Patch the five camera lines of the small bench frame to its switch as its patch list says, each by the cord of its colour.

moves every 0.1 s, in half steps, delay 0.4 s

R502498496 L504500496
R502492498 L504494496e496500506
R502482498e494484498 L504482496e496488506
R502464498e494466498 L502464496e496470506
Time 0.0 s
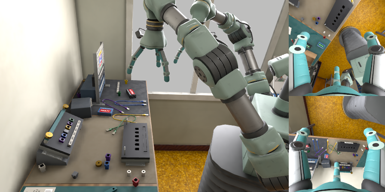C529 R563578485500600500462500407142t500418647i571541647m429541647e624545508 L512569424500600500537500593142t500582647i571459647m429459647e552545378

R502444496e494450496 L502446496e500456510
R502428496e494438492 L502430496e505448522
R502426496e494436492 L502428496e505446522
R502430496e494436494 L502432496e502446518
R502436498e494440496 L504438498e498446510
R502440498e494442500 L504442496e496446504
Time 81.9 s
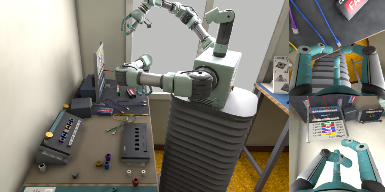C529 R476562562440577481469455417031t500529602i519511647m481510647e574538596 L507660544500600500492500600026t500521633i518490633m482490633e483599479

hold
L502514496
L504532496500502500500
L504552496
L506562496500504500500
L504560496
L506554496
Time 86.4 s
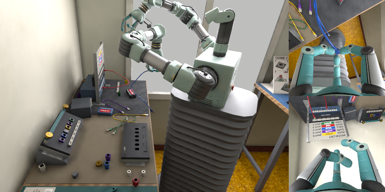C529 R476562562440577481468455417031t500529602i519511647m481510647e574538596 L522614541501600500489500599014t500516632i513493631m488493631e488559480

L465462475504448494500t500495497i497505497
L465464475504448494500
L465464473504446494500
L465466473504446494500
L463466473506446494500
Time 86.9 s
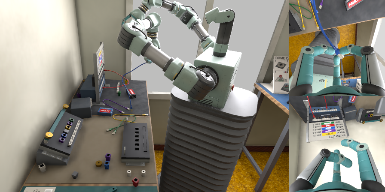C529 R476562562440577481468455417031t500529602i519511647m481510647e574538596 L516600537505600502459500591014t500516632i513493631m488493631e489549471

L465466475506448496500
L465466475506448496500m501503499
L465466475506448496500
L465468475508448496500
L465470475508448496500
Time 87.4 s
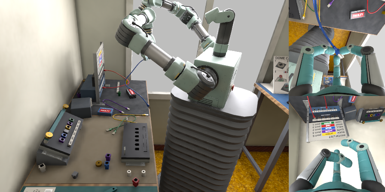C529 R476562562440577481468455417031t500529602i519511647m481510647e574538596 L509594533508599507430500571014t500516631i513493631m488493631e488543461

L465470475508448498500
L467472475508448498500
L467470475508446498500
L467472475508448498500
L467472475508446500500
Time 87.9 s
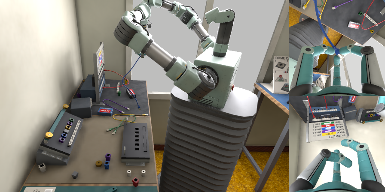C529 R476562562440577481468455417031t500529602i519511647m481510647e574538596 L502588529507599515410500543014t500516631i513493631m488493631e488539451

L467476475508448500500
L467476475508448502500
L467478475508448502500e517478468
L467476475508448502500e519476470
L467478477508446502500
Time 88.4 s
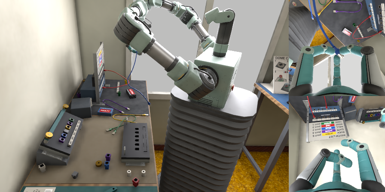C529 R476562562440577481468455417031t500529602i519511647m481510647e574538596 L495583524502598522400500509014t500516631i513493631m488493631e490536442

R504500498 L467478477508448502500
R508514492 L467480477508446504500
R514534484 L467480477508448504500
R523562471 L467482477506448504500m500502500
R531588459 L469482477506448504500
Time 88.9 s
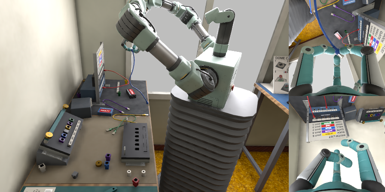C529 R476562562440577481468455417031t500529602i519511647m481510647e574538596 L488579520493596526403500474014t500516631i513493631m488493631e494531435

R539610449 L469484477506448506500
R541616447 L471484479506450506500
R533588457 L478488485504462506500
R521550473
hold
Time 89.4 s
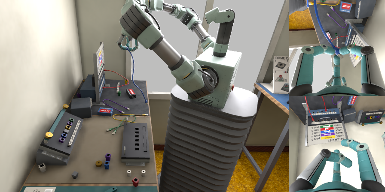C529 R478570558440577481468455417031t500529602i519511647m481510647e576540599 L481576515482595526418500443014t500516631i513493631m487493631e498527430

hold
hold
hold
hold
hold
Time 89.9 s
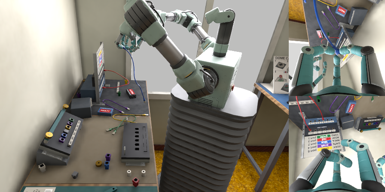C529 R483585551439577481468455417031t500529602i519511647m481510647e577544602 L476574513473593523434500425014t500516631i513493631m487493631e501524429

hold
hold
R516538482e496506502 L494494492502484502500e510492504
R527578465 L482490486504468502500e518484506
R541614449 L474488481504454506500e520482508
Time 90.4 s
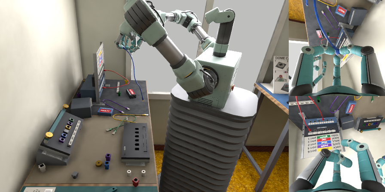C529 R483586551440577481468455417031t500529602i519511647m481510647e577544602 L476574513473593523434499425014t500516631i513493631m487493631e501524429

R545626443 L469486479504450506500e510490510
R547630439 L469486477504448508500e508490514
R545630437 L467488479504448508500e502494516
R532622431 L465488479502446508500e502494520
R518608424 L467488479502446508500e503494524
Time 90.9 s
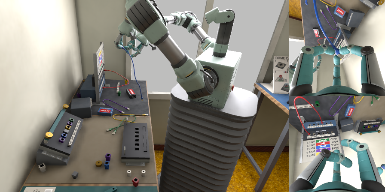C529 R486594548440577481468455417031t500529602i519511647m481510647e576546603 L474573511469593521443500418014t500516632i513493631m487493631e503522429

R500586414 L467488479502448508500m500503499e499498528
R486566412 L467490479502450510500e501498528
R480546422 L472490481502456508500e501498526
R483532438 L478492485500464506500e499502524
R489518462 L488492490500476504500e496502518
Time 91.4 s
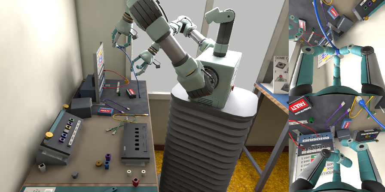C529 R493619535440577481468455417031t500529602i519511647m482510647e568554602 L467571507459591510475500403014t500516631i513493631m487493631e505520431

hold
R500500494
hold
hold
hold
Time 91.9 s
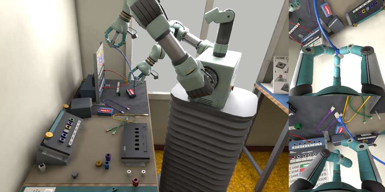C529 R490629522440578481468455417031t500529602i519511647m482510647e554560592 L461570503454589499503500400014t500516632i513493631m487493631e505519435

hold
hold
L504498500
R504500502
hold
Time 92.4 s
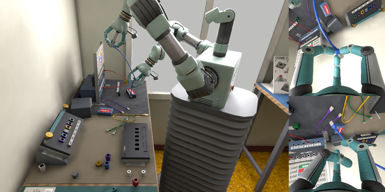C529 R489629521440577481468455417031t500529602i519511647m482510647e553560592 L461570503453588498505500400014t500516632i513493631m487493631e505519436

hold
L504496500
hold
hold
hold
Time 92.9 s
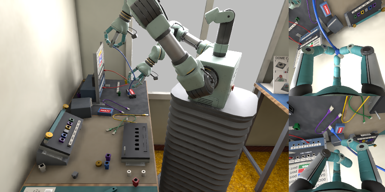C529 R489630521440577481468455417031t500529602i519511647m482510647e553560592 L461570503453588498505500400014t500516632i513493631m487493631e505519436

hold
R502496500
hold
hold
hold
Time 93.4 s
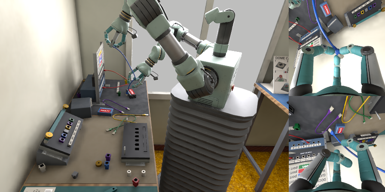C529 R489630521440577481468455417031t500529602i519511647m482510647e553561592 L461570503453588498505500400014t500516632i513493631m487493631e505519436

hold
hold
hold
hold
hold
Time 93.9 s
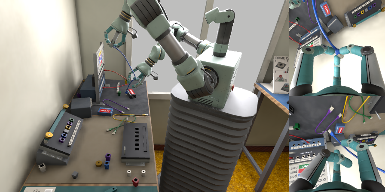C529 R489630521440577481468455417031t500529602i519511647m482510647e553560592 L461570503453588498505500400014t500516632i513493631m487493631e505519436

hold
hold
hold
hold
R496512504
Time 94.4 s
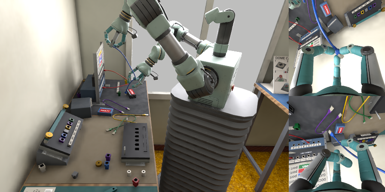C529 R489630521440577481468455417031t500529602i519511647m482510647e553560592 L461570503453588498505500400014t500516632i513493631m487493631e505519436

R490526508498500500500
R482544514
R476550517496500500500
R474550513
R474544507
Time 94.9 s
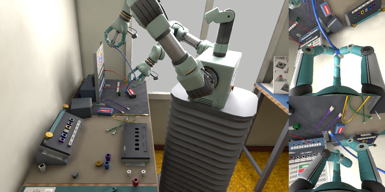C529 R489630521440577481468455417031t500529602i519511647m482510647e553561592 L461570503453588498505500400014t500516632i513493631m487493631e505519436

R478536499
R482528494
R488518494
hold
hold
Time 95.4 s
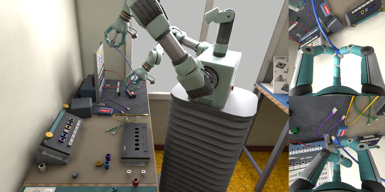C529 R485639524440577479468453417031t500529602i519511647m482510647e552570594 L461570503454589498505500400014t500516632i513493631m487493631e505519436

hold
hold
R500496500500498500500
R498494500500496502500
hold
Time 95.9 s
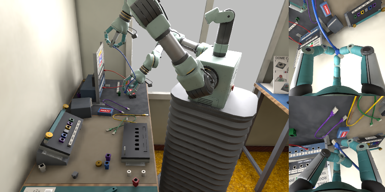C529 R482643523440577479468453417031t500529602i519511647m482510647e550574593 L461570503453588498505500400014t500516632i513493631m487493631e505519436

hold
R502496500500498500500
hold
hold
hold
Ri492496500m508496500
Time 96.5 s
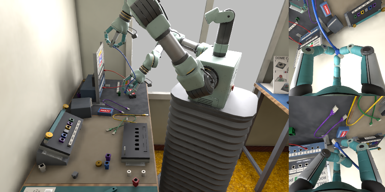C529 R481643523440577479470453417031t500529602i519511647m482510647e550574593 L461570503453588498505500400014t500516632i513493631m487493631e505519436

hold
Ri491495499m509495499
Ri490494497m510494497
hold
Ri489494496m511494495
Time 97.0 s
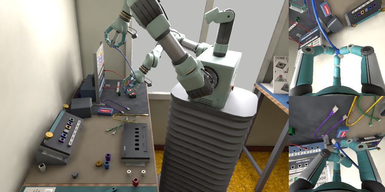C529 R481642523440577478470453417027t500529602i516509647m485509647e550574593 L461570503453588498505500400014t500516632i513493631m487493631e505519436

Ri488495495m513495494
Rt500499499i486497494m515497493
Rt500499497i482498491m518499491
Rt500499498i480500490m520501490
Ri479502490m520502490
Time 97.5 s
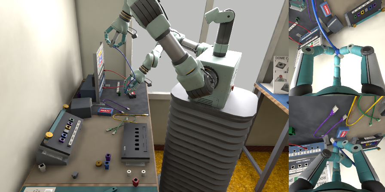C529 R481642523440577478470453417015t500529602i509502646m491502646e550573593 L461570503453588498505500400014t500516632i513493631m487493631e505519436

hold
hold
hold
R502486506506498500500 L504506500504500496500
R502474512516494498500 L508516498506500492500
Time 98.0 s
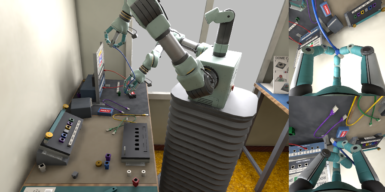C529 R481642523440577478470453417014t500528600i508504647m491504646e550574593 L461570503453588498505500400014t500516632i513493631m487493631e505519436

R502454520528490495500 L510532496510498486500
R503440524540486493500 L514544494514498482500
R503430528546486493500 L516556494517496478500
R501426530550484493500 L516564494519496476500
R503426530550484493500 L518570494521496471500
